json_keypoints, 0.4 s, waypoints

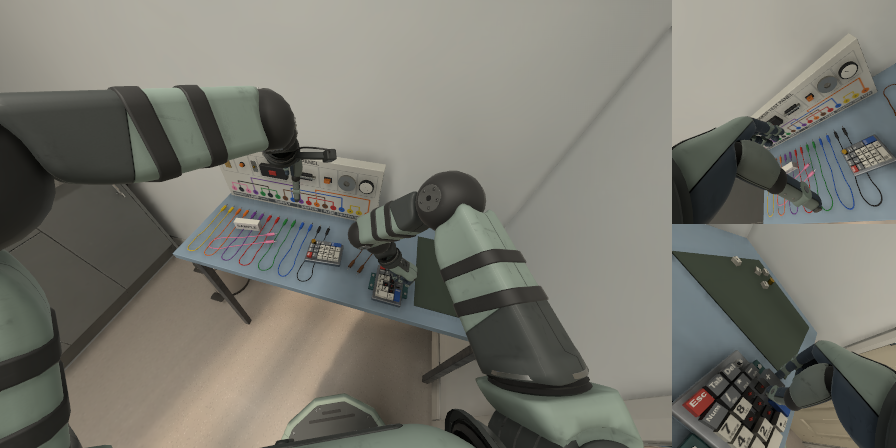R 451 -254 57, 0 0 -100, -41 -91 -1, 5, tips 13 26 105, 13 51 106, 6 37 56, -8 35 50. L 571 27 360, 0 0 -100, -100 0 0, 81, tips 13 10 103, 18 -89 104, 3 -89 105, -11 -90 102. Base. Camera 134 -11 684, 67 -9 -73, -13 -99 0
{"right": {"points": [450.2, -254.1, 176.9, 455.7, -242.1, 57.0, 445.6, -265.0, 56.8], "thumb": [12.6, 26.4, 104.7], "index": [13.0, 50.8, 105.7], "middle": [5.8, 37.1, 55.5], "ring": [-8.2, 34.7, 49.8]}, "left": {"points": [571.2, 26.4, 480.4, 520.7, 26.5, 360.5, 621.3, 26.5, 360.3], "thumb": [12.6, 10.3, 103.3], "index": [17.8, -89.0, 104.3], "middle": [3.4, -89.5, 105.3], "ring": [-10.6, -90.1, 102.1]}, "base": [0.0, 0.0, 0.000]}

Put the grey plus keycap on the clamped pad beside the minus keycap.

{"right": {"points": [449.6, -254.4, 170.0, 454.1, -244.7, 50.0, 445.9, -262.9, 49.9], "thumb": [13.4, 32.9, 103.2], "index": [13.9, 44.6, 104.3], "middle": [5.7, 37.0, 55.4], "ring": [-8.1, 34.8, 49.7]}}
